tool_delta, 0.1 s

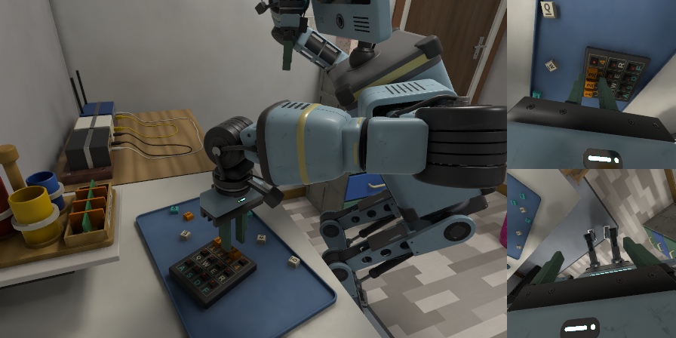R 99 142 890, 0 100 0, 14 0 99, 110. L -30 405 448, 0 100 -1, -74 -1 -68, 25. Base. Camera 467, 1 48 88, 100 -2 0

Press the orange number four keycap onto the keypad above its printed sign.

R500500500 L484499496501500532500 B500500500
